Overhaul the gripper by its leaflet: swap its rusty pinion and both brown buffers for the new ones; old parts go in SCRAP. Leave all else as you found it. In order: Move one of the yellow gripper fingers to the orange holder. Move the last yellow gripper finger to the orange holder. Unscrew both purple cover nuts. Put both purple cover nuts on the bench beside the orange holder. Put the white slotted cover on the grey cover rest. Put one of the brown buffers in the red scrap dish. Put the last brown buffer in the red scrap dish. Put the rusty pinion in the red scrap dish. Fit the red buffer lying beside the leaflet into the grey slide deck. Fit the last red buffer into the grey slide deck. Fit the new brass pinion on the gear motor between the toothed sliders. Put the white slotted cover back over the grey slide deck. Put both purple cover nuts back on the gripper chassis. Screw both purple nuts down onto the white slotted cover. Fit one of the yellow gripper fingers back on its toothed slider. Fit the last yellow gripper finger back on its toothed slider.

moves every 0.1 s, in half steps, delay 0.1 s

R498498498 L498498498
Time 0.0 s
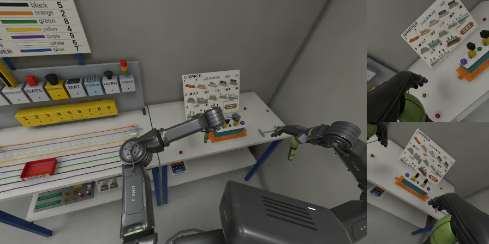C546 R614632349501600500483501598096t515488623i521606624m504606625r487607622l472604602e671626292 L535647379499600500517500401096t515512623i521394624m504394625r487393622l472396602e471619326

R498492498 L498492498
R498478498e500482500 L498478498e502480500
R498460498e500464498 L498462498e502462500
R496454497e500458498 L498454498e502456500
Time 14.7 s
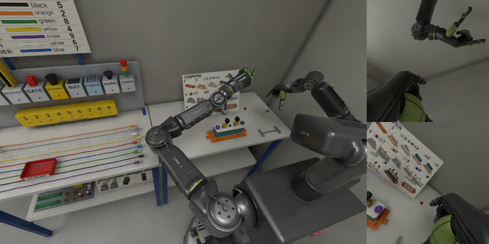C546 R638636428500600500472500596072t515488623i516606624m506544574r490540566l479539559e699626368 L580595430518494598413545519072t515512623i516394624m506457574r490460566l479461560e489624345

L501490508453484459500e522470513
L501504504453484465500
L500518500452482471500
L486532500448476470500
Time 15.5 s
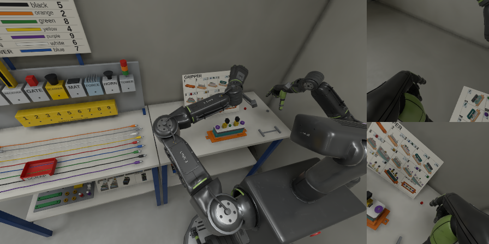C546 R638636428500600500472500596072t515488623i516606624m506544574r490540566l479539559e699626369 L574603432501555583453574451072t515512623i516394624m506457574r490460566l479461560e495613348

L446560470449464474500e495494495
L453556463451466479500e498496498
L458552457454468483500e496498497
L462546454458470486500e496498497
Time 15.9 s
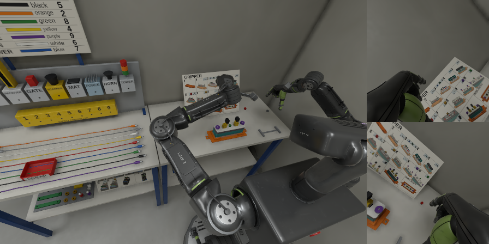C546 R638636428500600500472500596072t515488623i516606624m506544574r490540566l479539559e699626369 L560620425499586551490551414072t515512623i516394624m506457574r490460566l479461560e493613347

L467540453461474488500
L471534451465476493500
L474528454470480496500
L478524458474482496500
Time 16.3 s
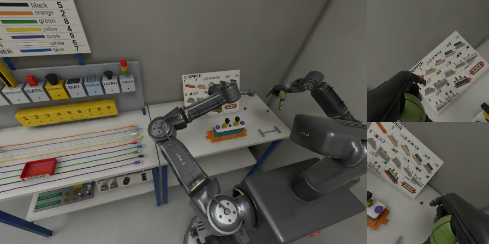C546 R638636428500600500472500596072t515488623i516606624m506544574r490540566l479539559e699626369 L553630414500597524513524404072t515512623i516394624m506457574r490460566l479461560e491613346

L479520463476486499500
L483514467480488499500
L486508472484490500500
L491504478488492500500
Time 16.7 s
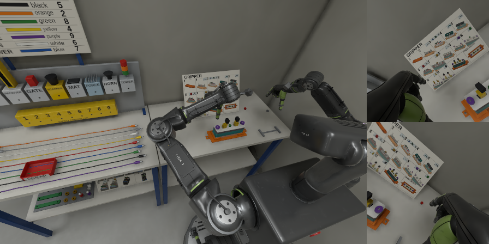C546 R638636428500600500472500596072t515488623i516606624m506544574r490540566l479539559e699626369 L549635406500600506524506403072t515512623i516394624m506457574r490460566l479461560e491613345

L494502485492496501500
L495500491
hold
hold
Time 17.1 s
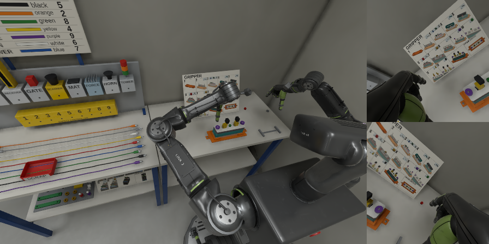C546 R638636428500600500472500596072t515488623i516606624m506544574r490540566l479539559e699626369 L548636402500600500528500404072t515512623i516394624m506457574r490460566l479461560e491613345

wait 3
L499498496
L499496494
hold
hold
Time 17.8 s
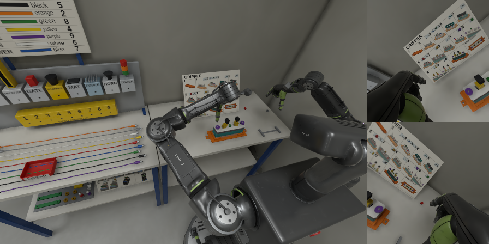C546 R638636428500600500472500596072t515488623i516606624m506544574r490540566l479539559e699626369 L548636402500600500528500404072t515512623i516394624m506457574r490460566l479461560e490613345

hold
R498508498t500509502i500491502 L514506502t500491502i500509502
R498522498t500512501i500489501 L533514509t500488501i500511501
R500540498t500512501i500487501 L562526517500498500500t500488501i500512501
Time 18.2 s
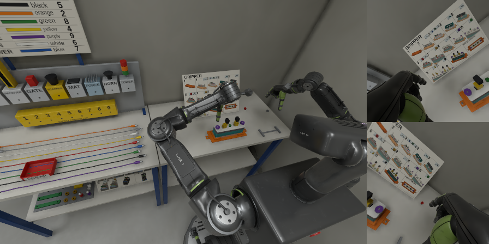C546 R637638428500600500472500596065t515492624i516600625m506544574r490540566l479539559e699627368 L550637402500600500528500404064t515508624i516400625m506457574r490460566l479461560e491613346

R500552498t500511500i500489500 L588536523t500489500i500511500e569502540
R501544496t500511500i500487500 L599540525t500489500i500513500e579486538
R501526496t500511500i500488500 L594536524502500498500t500489500i500512500e576488531
R499510496t500511500i500488500 L566526516t500489500i500512500e557502523
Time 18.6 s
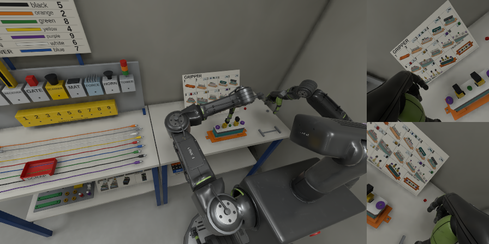C546 R638647428500600500472500596042t515507625i516584625m506544574r490540566l479539559e702630365 L569645408499600499529500404042t515493625i516416625m506457574r490460566l479461560e505613353

Rt500510500i500494500 L535514507t500490500i500510500e534506513
Rt500510500i500495500 L514506502t500490500i500505500
Rt500502499i500494499 Lt500502500
Rt501520496i502475494m500500498r500501498l500501498 Lt501488498i501516497m500500499r500500498l500499499
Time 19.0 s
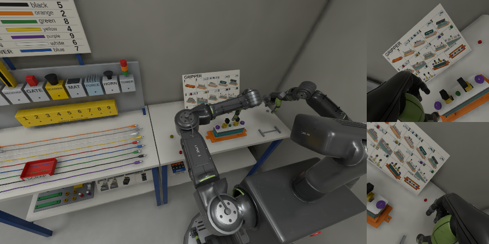C546 R638648428500600500472500596025t515519625i516575625m506544574r490540566l479539559e702630365 L577648411500600500529500404025t515481625i516426626m506457574r490460566l479461560e514613357

Rt500505499i500494499m501500500r500501500l500501500 Lt500498500i499502500m500500501r500499500l501500500
Rt502526493i503479493m500500498r500501498l501501499 Lt501478495i502519495m500500499r500500499l500500499
Rt499492502i498513503m500500501r500500501l501500501 Lt499502500i499493501m500500501r500500501l500500501
R504502501502498498500 L499498504
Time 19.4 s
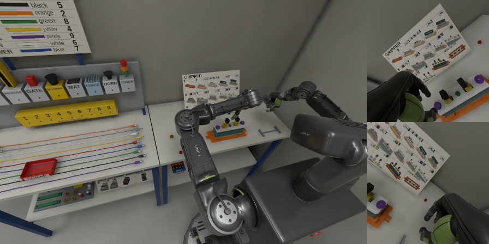C546 R638648428500600500472500596000t516536621i518556621m506544573r490541565l479540558e702630365 L577648411500600500529500404007t516470623i516439623m506457574r490460566l479461559e514613357

R515510508502494498500 L502500512
R532522519500486500500 L504506525t500505501
R550534530500480502500 L509516536
R552536532500480500500 L509528534
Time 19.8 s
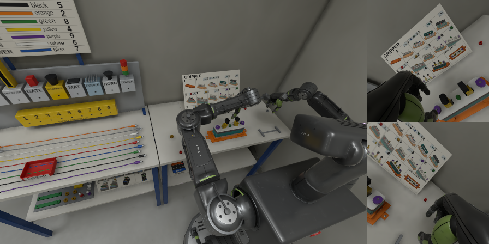C546 R643652431500600500465500594021t515522625i515572625m506544574r490540566l479539559e704630362 L577650415500600500529500404021t515478624i515428625m506457574r490460566l478461560e516613357

R539524522500484500500 L505538519
R519510511502490500500 L499536506
L498526500
L498512498
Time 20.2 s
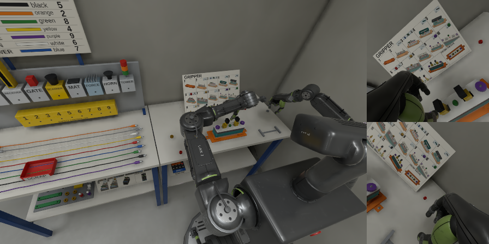C546 R650657436500600500455500590022t515521625i515572625m506544574r490540566l479539559e707631359 L579657419500600500528500404021t515479624i515428625m506457574r490460566l478461560e518618359

R499498496
hold
hold
hold
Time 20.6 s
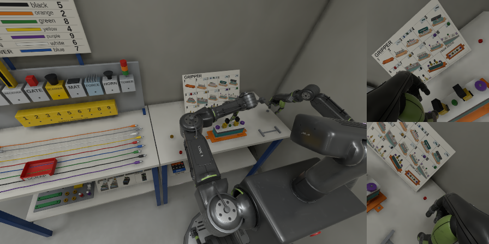C546 R650657436500600501456499590022t515521625i515572625m506544574r490540566l479539559e707631358 L579659419500600500529500404021t515479624i515428625m506457574r490460566l478461560e518619359

L497508495t500496500i500503500m500500499r500500499l501500499
L497520495t501492499i501507499m500500497r500500497l501500498
L499530496t500499500i500501500m500499500r500499500l501500500
L498532498t500502500m500500501r500500501l500500501e500510500
Re500498502 L498528498i499496501e500508502
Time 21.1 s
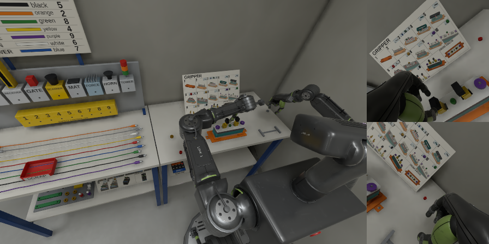C546 R650657436500600501456499590022t515521625i515572625m506544574r490540566l479539559e707631358 L579663419500600500529500404014t516474624i516432625m506457572r490460565l479461558e518621359

L498516498500500500500m500500501
L498506498
hold
hold
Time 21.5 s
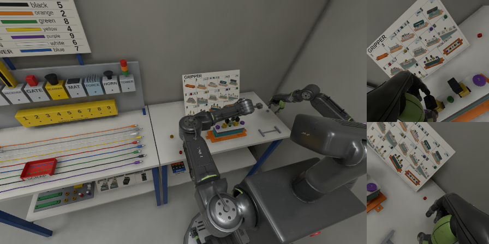C546 R650657436500600501456499590022t515521625i515572625m506544574r490540566l479539559e707631358 L578667419500600500529500404020t515478624i515428626m506457574r490460566l479461560e517623359

Lt500495500i500507499
hold
Lt500495500i500506500
Lt500496500i500504500
Lt500496500i500504500
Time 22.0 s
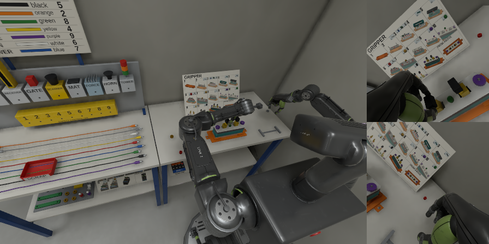C546 R650657436500600501456499590022t515521625i515572625m506544574r490540566l479539559e707631358 L578667419500600500528500404013t515473624i515434625m506457574r490460566l479461560e517623359

Lt500499500i500502500
Lt500496499i501506499m500500499r500500499l500500499
Lt501491497i502510497m500500497r500500497l500500497
Lt501489497i502512496l501500497
Lm500500497r500500497
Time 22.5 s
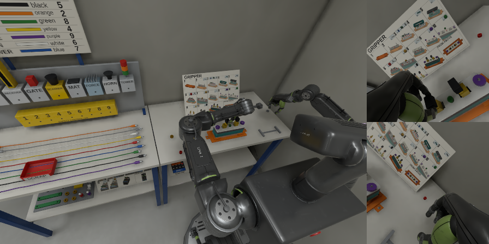C546 R650657436500600501456499590022t515521625i515572625m506544574r490540566l479539559e707631358 L578667419500600500529500404011t515472624i515436626m506457574r490460566l478461559e517623359

Lt501488497i501511497m500500497r500500497l501499498
Lm500500497l501500498
Lm500500497r500500497l500500498
Lm500500497r500500497l500500498
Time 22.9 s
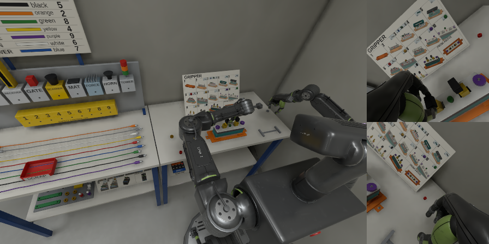C546 R650657436500600501456499590022t515521625i515572625m506544574r490540566l479539559e707631358 L578667419500600500529500404010t515472624i515436625m506456569r490460561l479460555e517623359

hold
Lm500500497r500499497l500499498
hold
Lm500500497l500499498
hold
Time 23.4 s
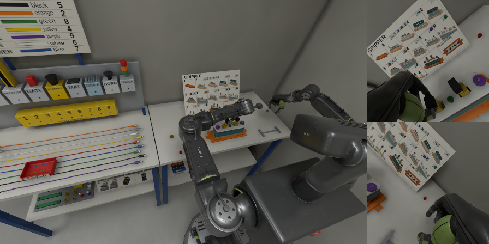C546 R650657436500600501456499590022t515521625i515572625m506544574r490540566l479539559e707631358 L578667419500600500528500404010t515472624i515436625m507456565r490459558l479459553e517623359

L499496496m500499498r500499499l500499499
L499492496
L498486498
L498480498r499499499
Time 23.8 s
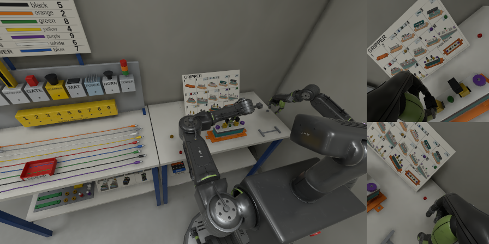C546 R650657436500600501456499590022t515521625i515572625m506544574r490540566l479539559e707631358 L578667419500600500528500404011t515472624i515436625m507455563r490459557l478458551e517623359

L500476498
L500474498
L498474498
L496476497
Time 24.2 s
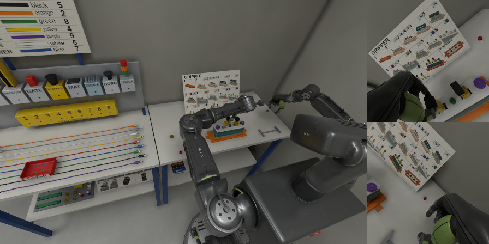C546 R650657436500600501456499590022t515521625i515572625m506544574r490540566l479539559e707631358 L579662419500600500528500404011t515472624i515436625m507455563r490458556l478458551e518621359

L498482498
hold
hold
hold
L488498502
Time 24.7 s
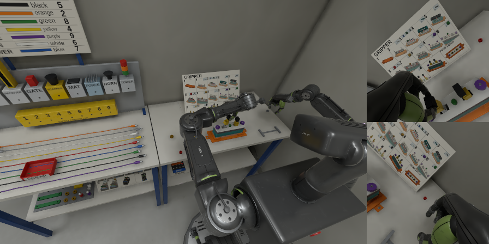C546 R650657436500600501456499590022t515521625i515572625m506544574r490540566l479539559e707631358 L579659419500600500528500404011t515472624i515436625m507455563r490458556l478458551e518619359

L473498508
L446498520500500500500
R494496497 L425498531
R482496495500502500500 L407498541
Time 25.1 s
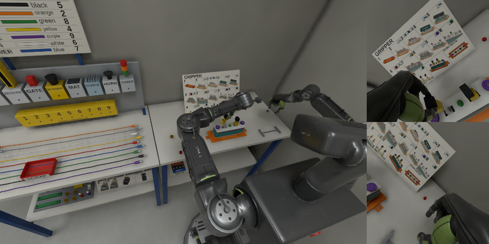C546 R650657436500600501456499590022t515521625i515572625m506544574r490540566l479539559e707631358 L573660422500600500528500404011t515472624i515436625m507455563r490458556l478458551e514620358

R463498491500504500500 L403498542e456500483
R434500482500506498500 L409506539
R406500476500508498500 L422516533
R391500472500510500500 L448542521500500502500
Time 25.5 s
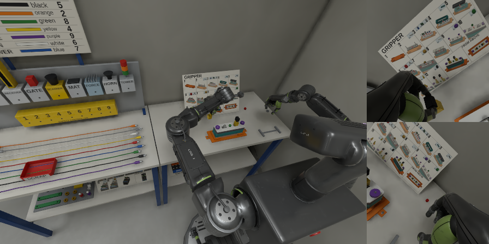C546 R642657434500600501458500591022t515521625i515572625m506544574r490540566l479539559e704632362 L553660431500600500528500404011t515472624i515436625m507455563r490458556l478458551e504620354

R385502471500510500500 L472564510
R385502471500510500500e432506561 L490578503
R385500471500510500500 L496582497502500500500
R389500472500510500500 L499570496e499534496
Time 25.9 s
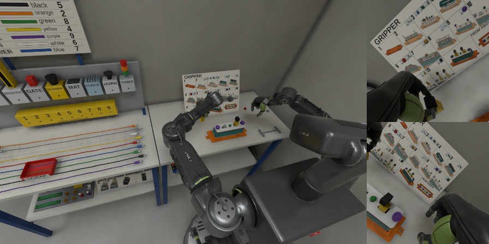C546 R618658428500600500465500594022t515521625i515572625m506544574r490540566l479539559e692635374 L545673434499600499528499404011t515472624i515436625m507455563r490458556l478458551e502628353

R397500473500510500500 L501554496e502520498
R426500479 L500530498e502514498
R457498488502504500500 L501512496
R483498493 L500500498
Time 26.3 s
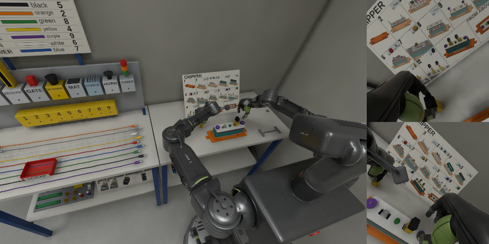C546 R597659423500600500471500596022t515521625i515572625m506544574r490540566l479539559e675636384 L545686434499600500528500404011t515472624i515436625m507455563r490458556l478458551e502633353

R495498495500500500500
hold
hold
hold
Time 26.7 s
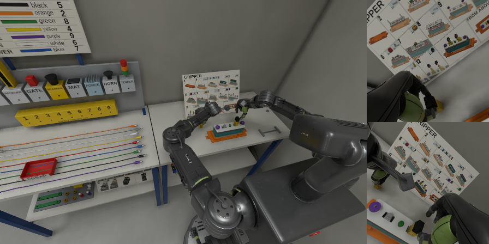C546 R595659423500600500472500596022t515521625i515572625m506544574r490540566l479539559e673636385 L545686434499600500528500404011t515472624i515436625m507455563r490458556l478458551e502634353

L499500496
L499504496
L498506498
L498506498
L500506498
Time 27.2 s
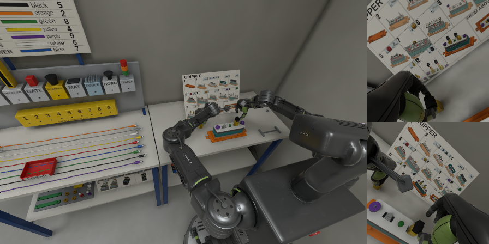C546 R595659423500600500472500596022t515521625i515572625m506544574r490540566l479539559e673636385 L545687434499600500528500404011t515472624i515437625m507455563r490458556l478458551e502634352

L498496498
L498496498
hold
hold
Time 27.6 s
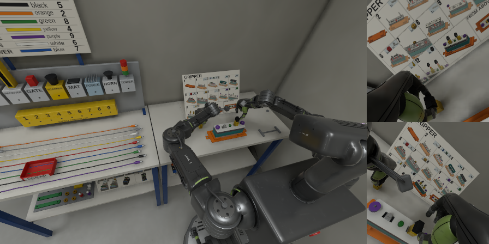C546 R595659423500600500472500596022t515521625i515572625m506544574r490540566l479539559e673636385 L545687434499600500528500404010t515472624i515437625m507455563r490458556l478458551e502635352

hold
hold
R500508498t500501500i500499500 Lt501493499i501506499
R501520496 Lt500499500i500501500
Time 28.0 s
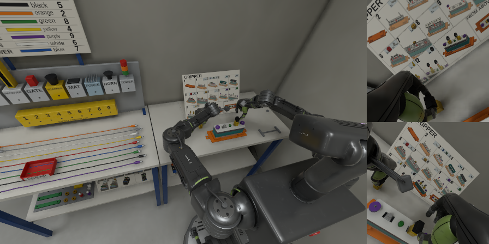C546 R595659423500600500472500596022t515521625i515572625m506544574r490540566l479539559e673636385 L545687434499600500528500404011t515472624i515436625m507455563r490458556l478458551e502635352

R501530496 Lt500502500i500498500
R498532498 Lt500504500i500496500
R498528498 L500496498t500506500i500493500m500500502r500501502l500501501
R498516498t500506500i500495500 L500490498m500501506r500501504l501502503
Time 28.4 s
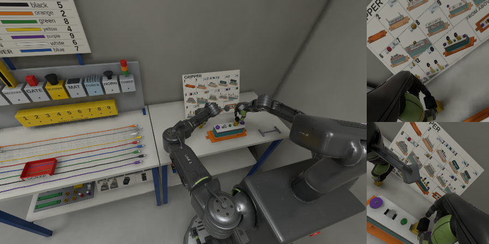C546 R595666423500600500472500596021t515522625i515572625m506544574r490540566l479539559e674639384 L545687434499600500528500404015t515475624i515433626m507455563r490458556l478458551e502635352

L498476498t500502500l500501503
Ri500495500 L497462495i500499500m500500506r500501506l501501505
R500498498t500505500i500495500 L492448487m500500506
Rt500505500i500495500 L485440476r500500504l500500503
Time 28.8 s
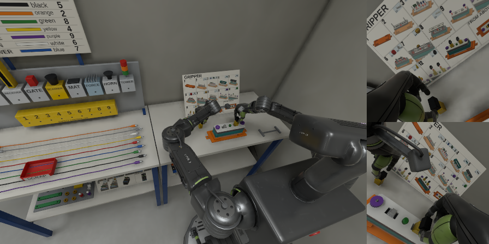C546 R595668423500600500472500596013t515528625i515567626m506544574r490540566l479539559e675640384 L545682434499600500528500404020t515478624i515428626m507456570r490460562l478460556e502633353

Rt500501500i500499500 L472446455r500500502l500500502
Rt501504498i501495498r500500499 L459458435m500500502r500500502l500500502e435478460
Rt501509497i501491497m500500497r500500497l500500498 L449468422e428480451
Rt501512497i501488497 L447472418
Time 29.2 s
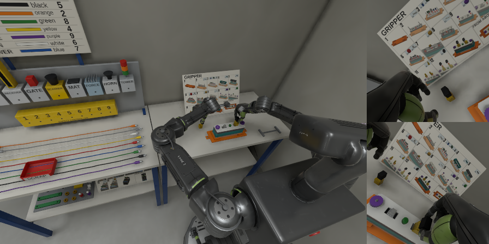C546 R595668423500600500472500596011t515528624i515565625m506544574r490540566l479539559e675640384 L539671423499600500528501404020t515478624i515428626m507456574r490460565l478460559e492627347

Ri501490497m500500497r500500497l501500497 L449474418498500498500r500500501l501501501
Ri502490497m500500497r500500497 L454476427
Rm500500497l501501498 L467482447
Rm500500497r500500497l500500498 L481490467
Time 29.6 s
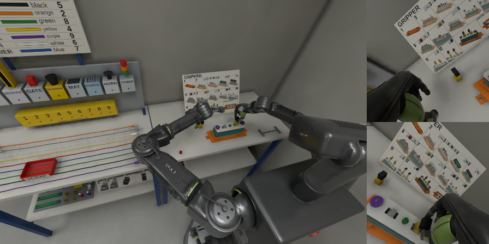C546 R595668423500600500472500596010t515529624i515564625m506544570r490540562l479540556e675640384 L528666407500600500528500404020t515478624i515428626m507456574r490460566l479461560e478625335

R500498498 L492496485
Rt501511497m500500497r500500497l500500498
L500498498
Rm500500497r500501497l500501498
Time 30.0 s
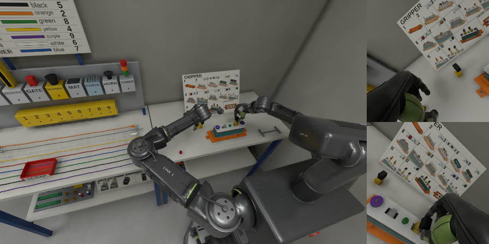C546 R595668423500600500472500596010t515529624i516565625m506544566r490540559l479540554e675640384 L527666404500600500528500404020t515478624i515428626m507456574r490460566l479461560e475625331

hold
R500492498m500501498l500501498
R500488498
R498484498r500501499l500501499
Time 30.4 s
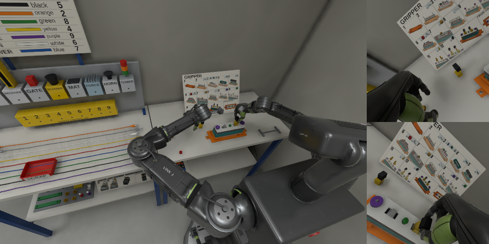C546 R595667423500600500472500596010t515530624i516565625m506544564r490541557l478541551e675640384 L527666404500600500528500404020t515478624i515428626m507456574r490460566l479461560e475625331

R498480498
R500474498
R500472498m500500499r499502499
R500476498
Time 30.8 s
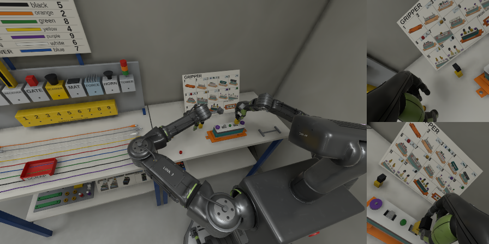C546 R595663423500600500472500596010t515530624i516565625m506545563r490542556l478542551e674639385 L527666404500600500528500404020t515478624i515428626m507456574r490460566l479461560e475625331

R500480498
R500486498500502500500
hold
hold
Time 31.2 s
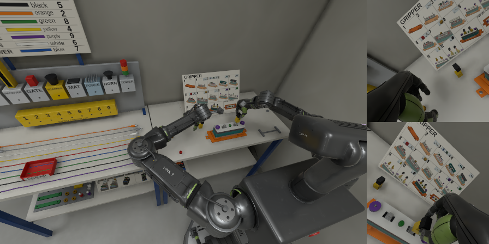C546 R595660423500600500473500596010t515530624i516565625m506545562r490543555l478542551e673637385 L527666404500600500528500404020t515478624i515428626m507456574r490460566l479461560e475625331

hold
hold
hold
R502498498
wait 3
Lt500501500i500499500
Lt500508501i501490501m499499511
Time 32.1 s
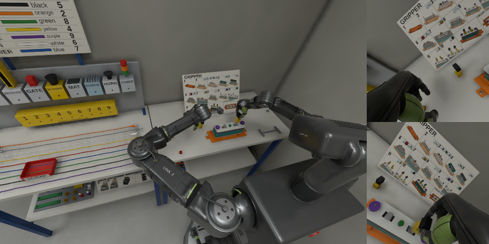C546 R595660423500600500473500596010t515530624i516565625m506545562r490543555l478542551e673637385 L527666404500600500528500404020t515478624i515428626m507456574r490460566l479461560e475625331

Lt500520502i504478501m498491532
Lt500529499i507471499m497458547
Lt500527498i506478498m500442539
Li505487497m502453518
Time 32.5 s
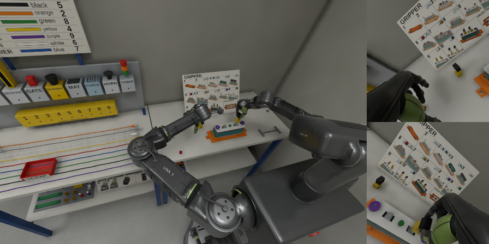C546 R595660423500600500473500596010t515530624i516565625m506545562r490543555l478542551e673637385 L527666404500600500528500404067t515500625i520402626m504435617r490460566l479461560e475625331

Lm503472502
Lm501489499
hold
R502498500 Lt500489501i500506500m500508500
